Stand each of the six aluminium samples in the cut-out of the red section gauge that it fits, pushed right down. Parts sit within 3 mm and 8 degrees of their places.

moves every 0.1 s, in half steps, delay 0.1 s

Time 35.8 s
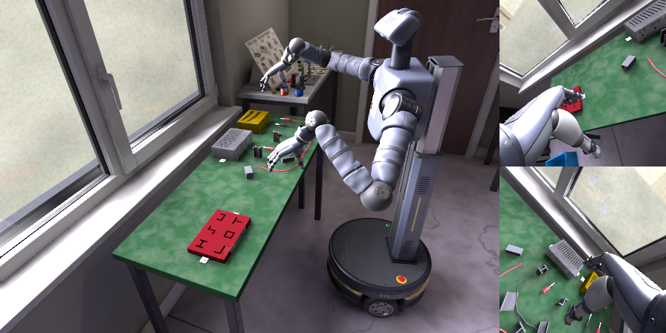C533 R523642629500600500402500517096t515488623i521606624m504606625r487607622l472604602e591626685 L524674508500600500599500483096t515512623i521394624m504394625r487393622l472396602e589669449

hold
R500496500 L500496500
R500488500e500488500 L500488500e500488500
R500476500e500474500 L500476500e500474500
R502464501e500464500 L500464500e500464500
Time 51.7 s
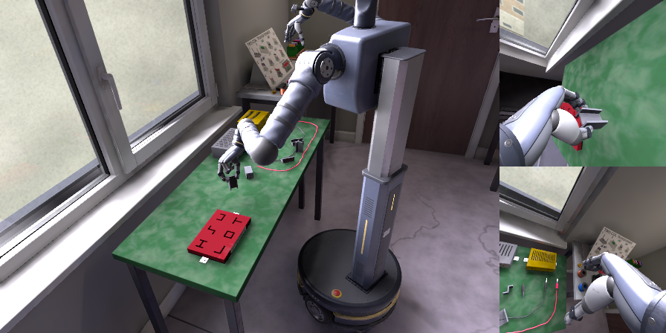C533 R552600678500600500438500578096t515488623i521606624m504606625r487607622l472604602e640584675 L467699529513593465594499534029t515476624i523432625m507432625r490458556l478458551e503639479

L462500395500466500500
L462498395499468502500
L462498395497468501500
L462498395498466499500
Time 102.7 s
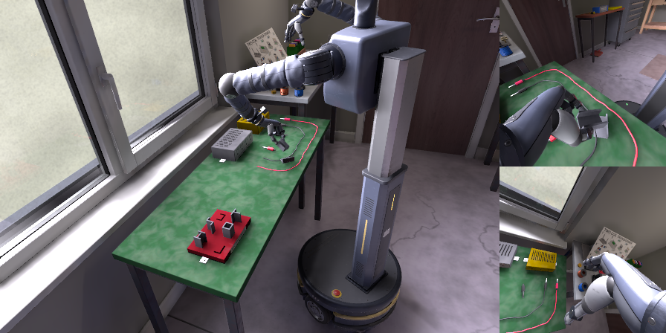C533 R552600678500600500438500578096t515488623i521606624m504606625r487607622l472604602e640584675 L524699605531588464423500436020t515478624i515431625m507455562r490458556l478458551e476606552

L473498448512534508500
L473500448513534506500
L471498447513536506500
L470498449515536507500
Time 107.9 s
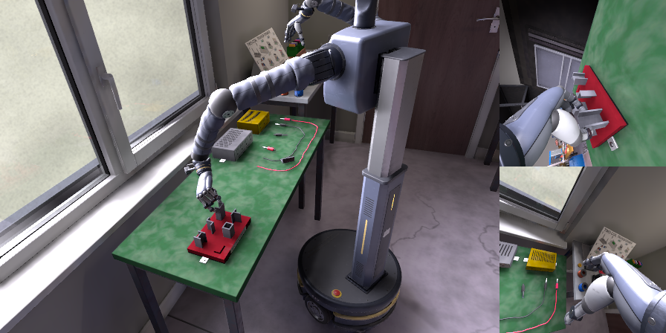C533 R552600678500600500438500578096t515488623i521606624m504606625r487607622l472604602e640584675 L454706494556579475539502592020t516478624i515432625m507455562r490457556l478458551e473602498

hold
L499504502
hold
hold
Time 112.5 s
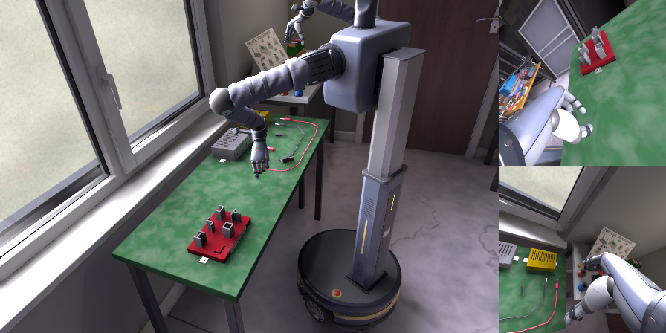C533 R552600678500600500438500578096t515488623i521606624m504606625r487607622l472604602e640584675 L497704545499600499507501600013t515473625i515434626m507457575r490460566l478461560e471609519

L576510585501484531500
L574512584501484531500
L573512586499484530500
L573512586497484531500
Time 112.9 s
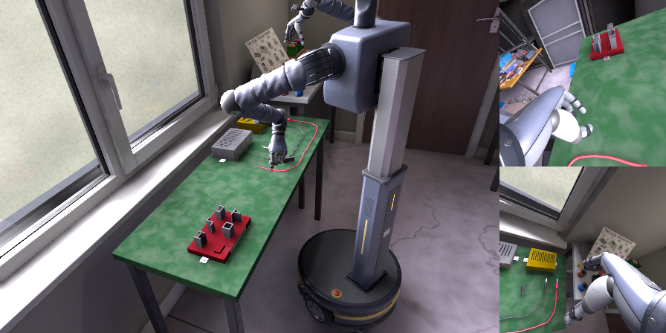C533 R552600678500600500438500578096t515488623i521606624m504606625r487607622l472604602e640584675 L513706564476597498495500600013t515473625i515434626m507457575r490460566l479461560e479621544

L575512587497484531500e587532619
L575512587497484531500e597518619
L570512583496486529500
L564510576495488524500
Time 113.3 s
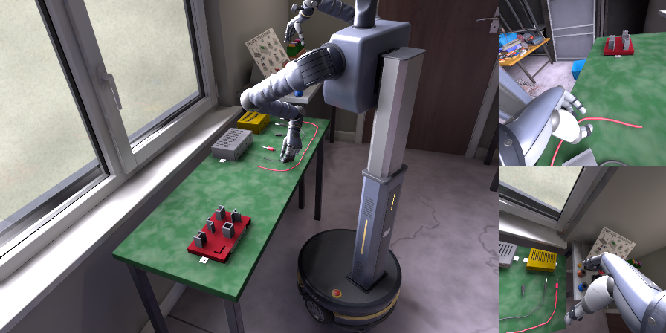C533 R552600678500600500438500578096t515488623i521606624m504606625r487607622l472604602e640584675 L528709582454588491482501598013t515473625i515434626m507457575r490460566l479461560e498629570

L550514558497490521500e590534539
L532522536499494513500e569538514
L515522516499496506500e540530499
hold
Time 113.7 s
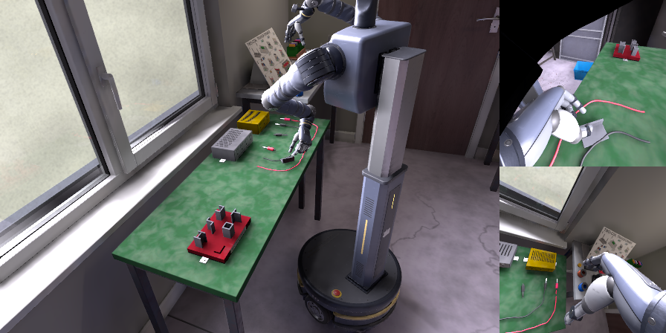C533 R552600678500600500438500578096t515488623i521606624m504606625r487607622l472604602e640584675 L539712595442580484474501597013t515473625i515434626m507457575r490460566l479461560e518636580

hold
hold
L500502500
hold
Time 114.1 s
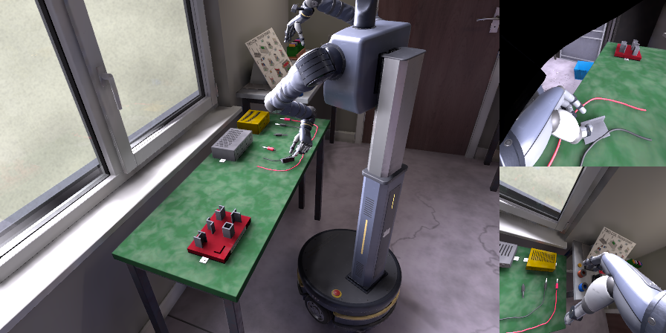C533 R552600678500600500438500578096t515488623i521606624m504606625r487607622l472604602e640584675 L540713596441579484474500596013t515473625i515434626m507457575r490460566l479461560e520638579

hold
L501512498t500495500i500506500
L499522497e511516490
L501526498t500495500i500507500e515522487
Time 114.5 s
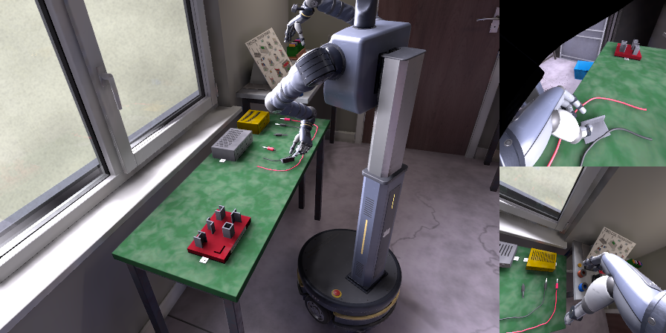C533 R552600678500600500438500578096t515488623i521606624m504606625r487607622l472604602e640584675 L540714596441579484474500596012t515472625i515435626m507457575r490460566l479461560e520638579

L501524498t500495500i501507500e516518490
L501518498t500495500i501506500e512514492
L500512500t500495500i501507500e508510493
Lt500495500i501506500e504506495
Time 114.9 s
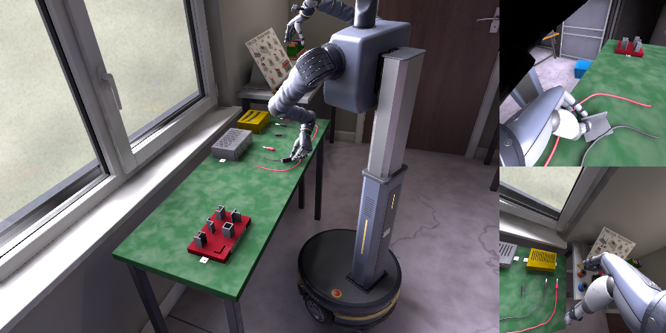C533 R552600678500600500438500578096t515488623i521606624m504606625r487607622l472604602e640584675 L540719595441579484474500596001t515466625i516443626m507457575r490460566l479461560e524642577

Lt500495500
Lt500498499i501504499
Lt500493497i501507497m500500498r500500499l500500499
Lt501489496i502511496m500500497r500500497l501500497
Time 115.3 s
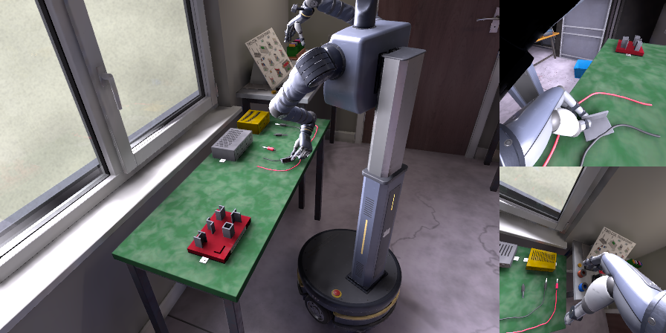C533 R552600678500600500438500578096t515488623i521606624m504606625r487607622l472604602e640584675 L540720595441579484474500597000t515463625i517447626m507457575r490460566l479461560e524643576

Lt501487495i502512495m500500497
Lt501488496m500500497r500500497l501499497
Lm500500497r500500497l501500497
L501496498m500500497r500500497l500500498
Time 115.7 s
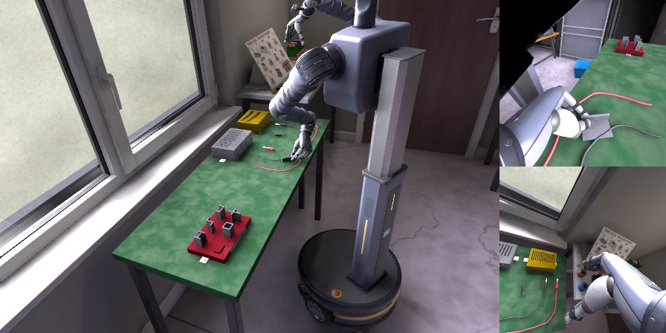C533 R552600678500600500438500578096t515488623i521606624m504606625r487607622l472604602e640584675 L540720595441579484474500597000t515462624i518448626m507457572r490460563l479461557e524643576

L502484496501500498500m500500497r500500497l500500498e486502492
L502466492502502496500
L504452473502504490500t502489496m500500497r500499497l500499498e443480485
L505440452505506485500e421460486
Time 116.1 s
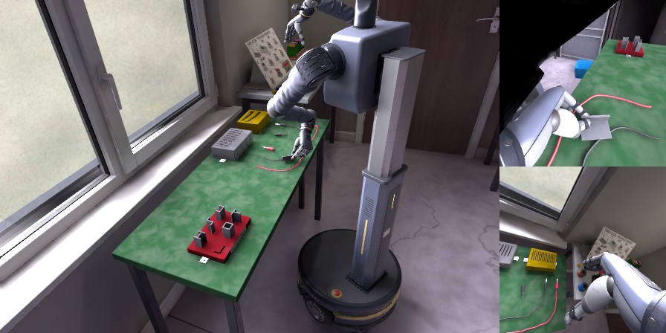C533 R552600678500600500438500578096t515488623i521606624m504606625r487607622l472604602e640584675 L540716594442580485474500597000t515462624i518448626m507456567r490460560l479460554e521643575

L500434428505506478500m500500497l500499498e405444481
L494436412504508473500r500499498e400434474
L481448401503508470500e403432462
L468464397502508472500t503489497m500499499r499499499l500499499e409438443
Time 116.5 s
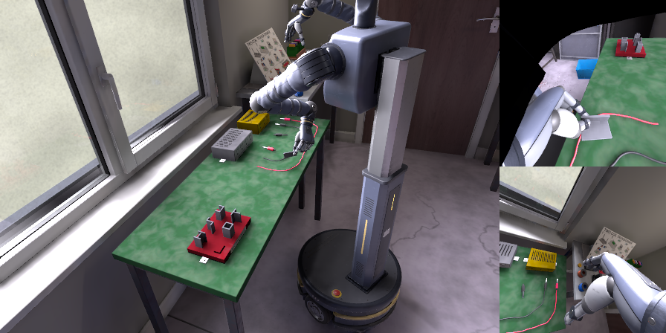C533 R552600678500600500438500578096t515488623i521606624m504606625r487607622l472604602e640584675 L541703581455589491480499598000t515462624i518448626m507456564r490459557l478459552e501632571

L458478395502508472500e417454418
L453488395500508471500e424468393
L451494396500508471500e434474375
L450494398499508473500
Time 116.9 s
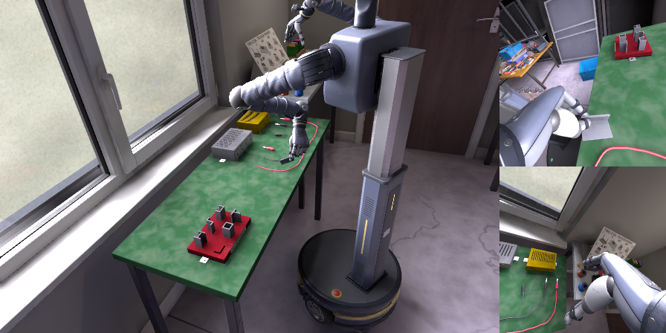C533 R552600678500600500438500578096t515488623i521606624m504606625r487607622l472604602e640584675 L533698559474597495487501599000t516462624i518448626m507456563r490458556l478458551e483621554

L450494398499508473500
L449492400499508473500
L452494399498508475500
L452494399496510474500e501452353
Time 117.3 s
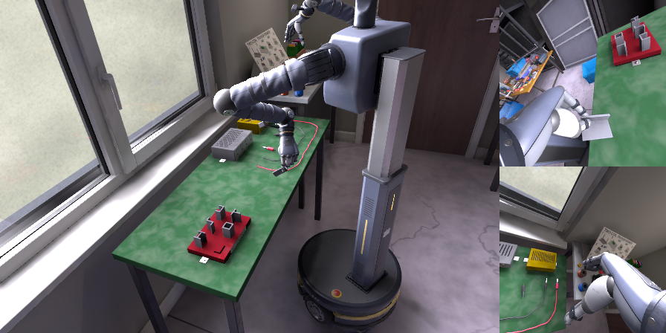C533 R552600678500600500438500578096t515488623i521606624m504606625r487607622l472604602e640584675 L524697539492600497493503600000t516462624i518448626m507455563r490458556l478458551e472612524

L449494400496510474500e521456349
L446494401496510474500t503488496m500499499r500499500e532450358
L441496403495510473500
L438496406495510473500
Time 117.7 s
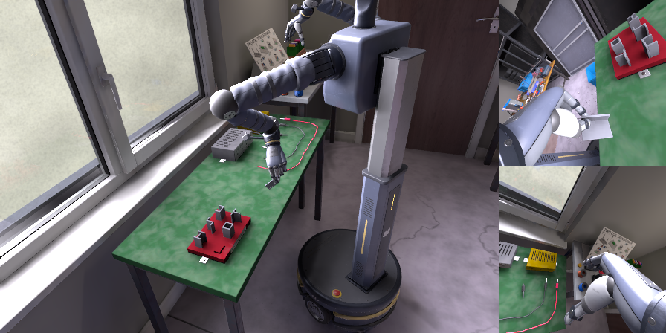C533 R552600678500600500438500578096t515488623i521606624m504606625r487607622l472604602e640584675 L513696517512599495500505600000t516462624i518448626m507455563r490458556l478458551e475601492

L439494408495510473500
L438494410492510474500
L436496409492510474500
L434496408492512474500
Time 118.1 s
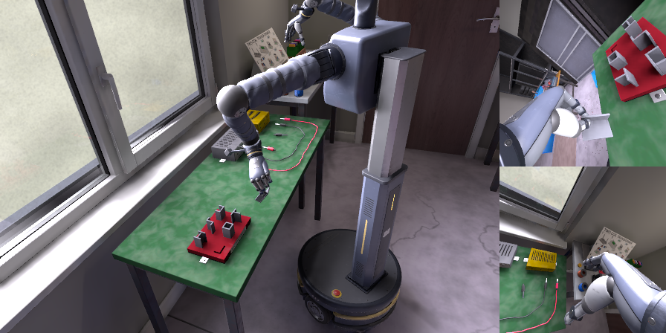C533 R552600678500600500438500578096t515488623i521606624m504606625r487607622l472604602e640584675 L499694494533594488510509599000t516462624i518448626m507455562r490457556l478458551e484592474

L433496410492512474500
L435496411492512474500
L437498412489512475500
L433498415489512475500
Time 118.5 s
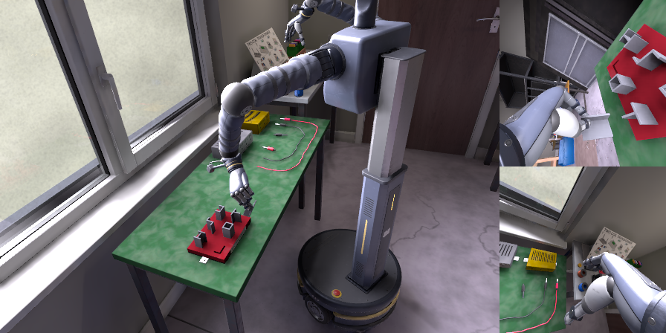C533 R552600678500600500438500578096t515488623i521606624m504606625r487607622l472604602e640584675 L487693477548586481518511598000t516462624i518448626m507455562r490457556l478458551e487589470

L429496419489512475500
L422496425489512475500t504488496i501511496
L413500436487512476500
L411510450488512477500
